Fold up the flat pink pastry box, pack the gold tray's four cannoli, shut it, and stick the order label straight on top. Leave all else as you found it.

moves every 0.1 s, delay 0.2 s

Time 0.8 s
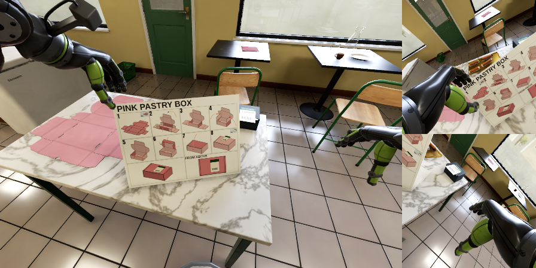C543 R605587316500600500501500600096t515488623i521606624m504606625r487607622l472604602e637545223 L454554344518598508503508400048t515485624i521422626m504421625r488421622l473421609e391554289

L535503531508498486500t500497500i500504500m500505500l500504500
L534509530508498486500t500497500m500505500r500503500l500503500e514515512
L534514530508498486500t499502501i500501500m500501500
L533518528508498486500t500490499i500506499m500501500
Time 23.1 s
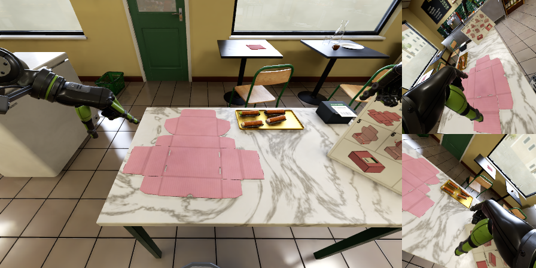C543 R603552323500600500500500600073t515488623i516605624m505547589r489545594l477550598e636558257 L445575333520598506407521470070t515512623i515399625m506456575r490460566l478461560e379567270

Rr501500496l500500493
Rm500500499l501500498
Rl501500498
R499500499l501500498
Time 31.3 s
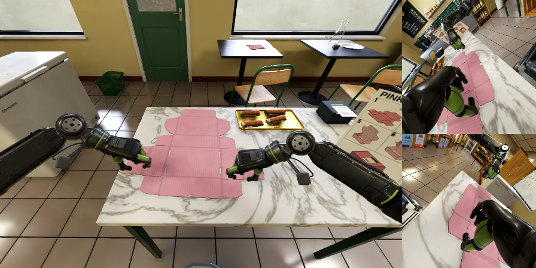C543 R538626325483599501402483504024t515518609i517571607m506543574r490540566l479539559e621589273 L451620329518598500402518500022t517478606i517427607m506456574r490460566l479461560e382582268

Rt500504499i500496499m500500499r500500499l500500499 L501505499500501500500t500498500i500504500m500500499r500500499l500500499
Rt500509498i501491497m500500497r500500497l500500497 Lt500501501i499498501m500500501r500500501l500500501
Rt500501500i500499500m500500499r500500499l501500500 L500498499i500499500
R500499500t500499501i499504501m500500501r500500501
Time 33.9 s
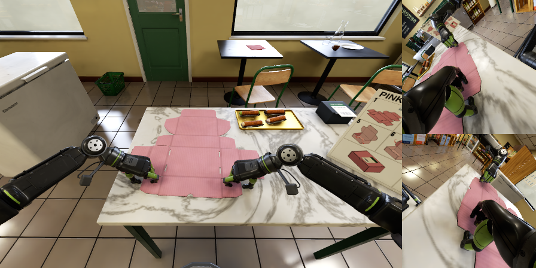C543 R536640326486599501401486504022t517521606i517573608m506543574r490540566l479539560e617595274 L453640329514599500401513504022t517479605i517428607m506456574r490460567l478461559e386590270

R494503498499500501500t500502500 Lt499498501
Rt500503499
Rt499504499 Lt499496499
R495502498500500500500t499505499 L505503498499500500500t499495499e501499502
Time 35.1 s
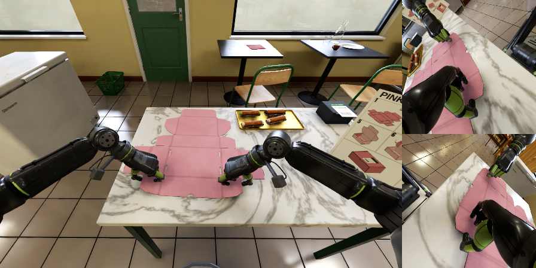C543 R536636325508600500400508503021t517522606i517573608m506543574r490540566l479539560e615590281 L458636327492600500400492503021t516478606i517428607m506456574r490460567l478461559e389588276

R511499498500499500500t500495502 L510498494t500504501
L503499498
Lt501503501
hold
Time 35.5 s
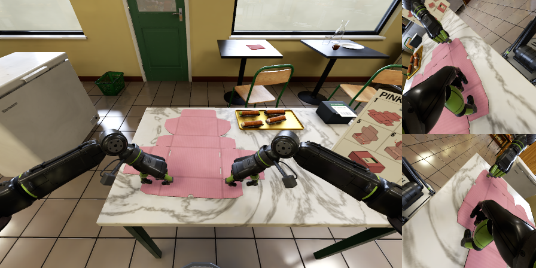C543 R541636325508600500400508500020t517523606i517573608m506543574r490540566l479539560e617589279 L463636325492600500400492501020t516477606i517428607m506456574r490460567l478461559e390589277

Lt500501500
hold
R497494499500500503500 L503494499500500497500
R492486499500500509500 L508486498500500491500
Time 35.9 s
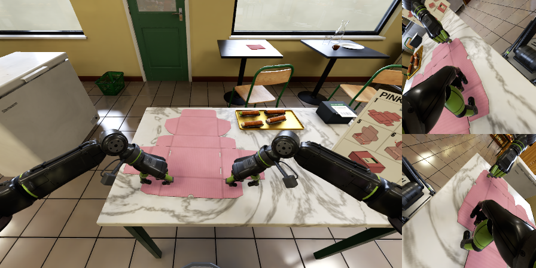C543 R541636325508600500400508500022t517522606i517573608m506543574r490540566l479539560e617589279 L463636325492600500400492501022t517479606i517428607m506456574r490460567l478461559e390589277

R489481499500500513500 L512481498500500487500
R486481499500500515500 L514482498499500486500
R483484500500500515500 L516484499499500485500
R482487500500500515500 L518487499500500485500
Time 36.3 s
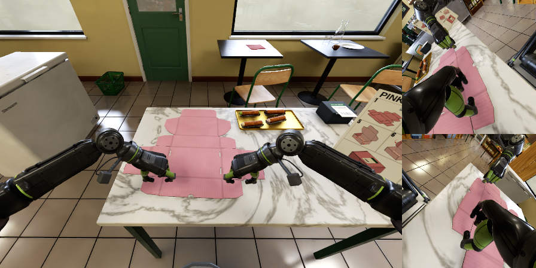C543 R536629325491600500400491500022t517521606i517573608m506543574r490540566l479539560e618590277 L469629325509600500400509501022t516479606i517428607m506456574r490460567l478461559e389589275

R480489500500500515500 L520490499500500485500
R479493499500501515500 L522493498499500485500
R478497499500501516500 L523496498499500484500
R478501499500500517500 L522501498500500484500
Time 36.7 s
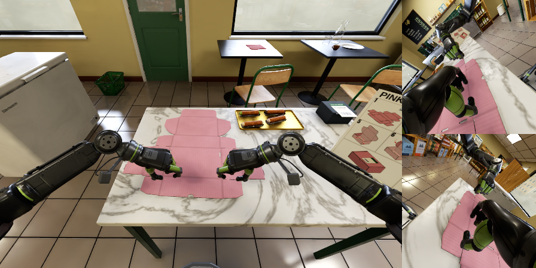C543 R526624325468595500405468501022t517521606i517573608m506543574r490540566l479539560e617595275 L479625325531595500405531501022t516479606i517428607m506456574r490460567l478461559e391594274

R479504500501500517500 L521505499500500483500e510520494
R480508500501500517500 L520508499500501482500
R482513499500500516500 L517513499500500483500
R485517499500500515500 L515517499500499485500
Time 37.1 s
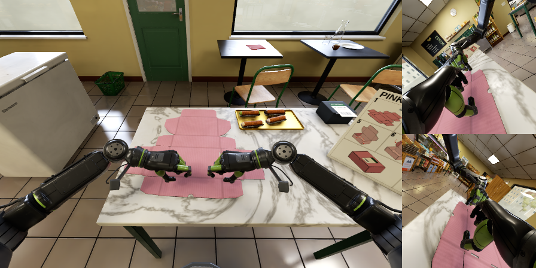C543 R516626325445584500416445500022t517521606i517573608m506543574r490540566l479539560e611605272 L489626325555584499416555501022t516479606i517428607m506456574r490460567l478461559e396603271

R493509499 L507510499
R504493499500500499500e507492502 L496493499500500502500
R514482499500500492500e517479507 L487481499500500508500
R519481499500500490500e519476506 L482481499500500510500
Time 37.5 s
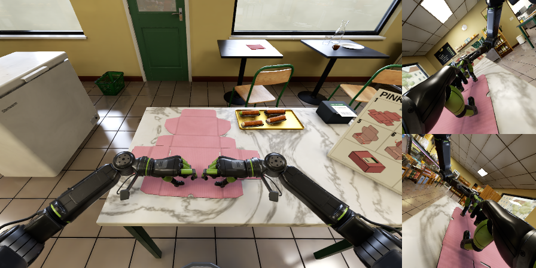C543 R513629325436577500423436500022t517521606i517573608m506543574r490540566l479539560e608609270 L492629325564577500423564500022t516479606i517428607m506456574r490460567l478461559e399608269

R521485498500500489500e517478504 L479485500500500511500
R523489498500500489500e515480501 L477489500500500511500
R525491499500500489500e514480501 L475491500501500511500
R526490500500500488500 L473490500501501512500
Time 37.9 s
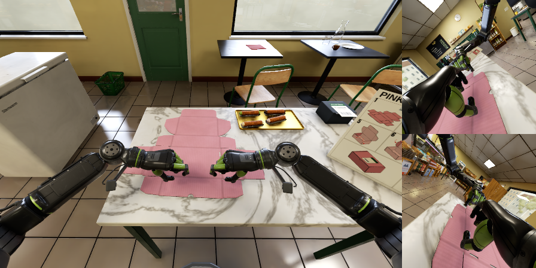C543 R522623325449586500414449501022t517521606i517573608m506543574r490540566l479539560e616600271 L482623325551586500414551500022t516479606i517428607m506456574r490460567l478461559e392599270

R529490505500500486500 L470489506500500514500
R534489514500499484500 L467489515500500516500
R528491516500500487500 L473492516500500513500
R514496508500500493500 L487495509500500507500
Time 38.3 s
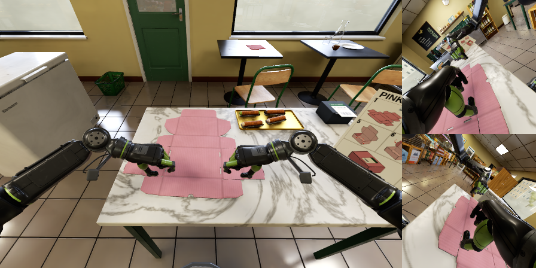C543 R534619327465594500406465501022t517521606i517573608m506543574r490540566l479539560e620593272 L471620327535594500406535501022t516479606i517428607m506456574r490460567l478461559e388592271

R503499500 L497498501
hold
R500498499500500500500
hold
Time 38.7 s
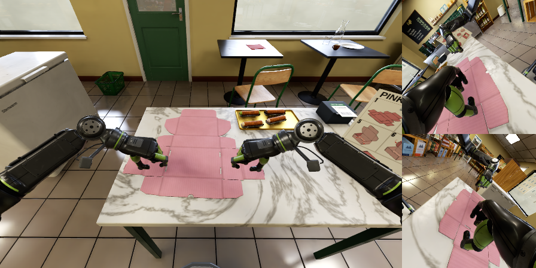C543 R540618330474597500403474500022t517521606i517573608m506543574r490540566l479539560e621589274 L465618330526597500403526501022t516479606i517428607m506456574r490460567l478461559e387588273

hold
hold
L501500499
hold
hold
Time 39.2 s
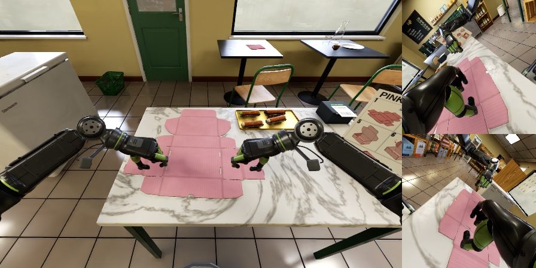C543 R540618330474597500403474501022t517521606i517573608m506543574r490540566l479539560e620589275 L465618330526597500403526501022t516479606i517428607m506456574r490460567l478461559e387588274

hold
R497515493500501497500 L484514497500501503500
R494531487500502494500 L469530495500502506500
R494538487500503494500 L469538495500502506500
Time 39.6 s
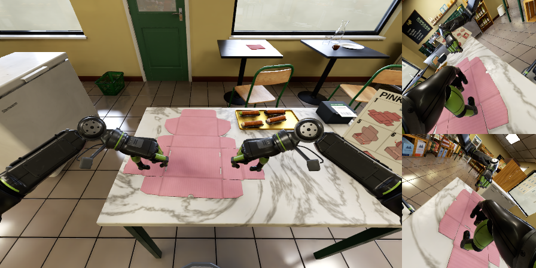C543 R540621329476597500403476501022t517521606i517573608m506543574r490540566l479539560e620589274 L462621330524597500403524501022t516479606i517428607m506456574r490460567l478461559e387588272

R496538491500502496500 L479539496501502504500e498504493
R497532495500501498500 L491533498
R497524498 L499524499500500502500
R496513499501500499500 L505513499500500502500
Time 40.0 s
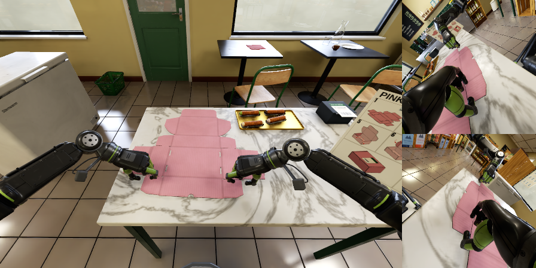C543 R538637326482598500402482504022t517521606i517573608m506543574r490540566l479539560e620594272 L452637328518598500402518504022t516479606i517428607m506456574r490460567l478461559e386590268

R494504499501500497500 L508504499500500503500
R491502499500500496500e496498509 L509502498500500503500t500500501
R490502500499500497500 L510502498500500503500
L509502498
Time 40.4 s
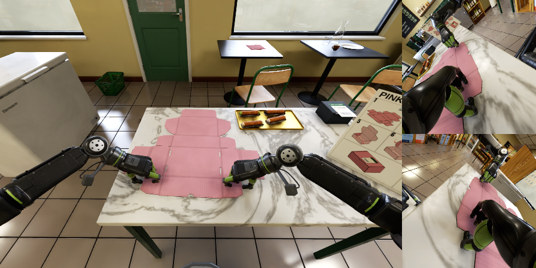C543 R536640326487599501401487504023t517520607i517573608m506543574r490540566l479539560e618595274 L454641329513599500401513503023t516480606i517428607m506456574r490460567l478461559e387591270

R493502498 L508502498t500497500
Rt499504499
Rt498505499 Lt500495499
hold
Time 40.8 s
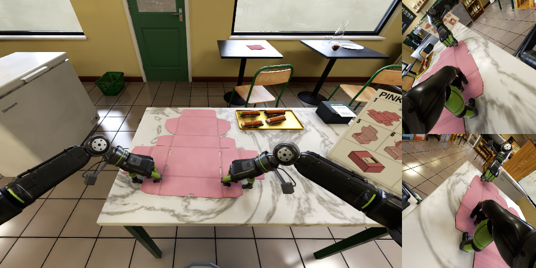C543 R536640326489599501401489505025t517518607i517573608m506543574r490540566l479539560e617594275 L454640329511599500401511503025t517482607i517428607m506456574r490460567l478461559e387591271

Rt499506498 Lt499493499
Rt499507498
Rt499508498 Lt499492498
R494501499500499501500t499509498 L506502498500501499500
R493501499500499500500 L506501498500501500500t500491498
Rt499510498 L507501498499501500500t500490498
Rt500511497
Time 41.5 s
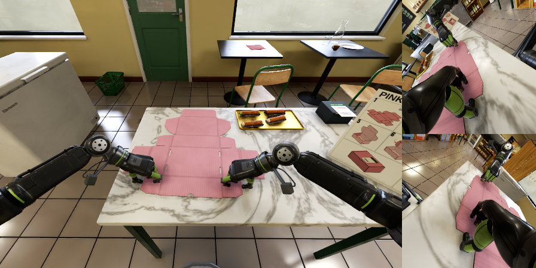C543 R536640326490599501401490504026t517517607i517573608m506543574r490540566l479539560e617594275 L454640329510600501401510503025t517482607i517428607m506456574r490460567l478461559e387591271

Lt500489497
hold
R493500498
R493499498 L507499498t500489498
R493497498499500503500t499511498 L507497498500501497500
R492494498 L507495498
R492493498500499501500 L507493498500500499500
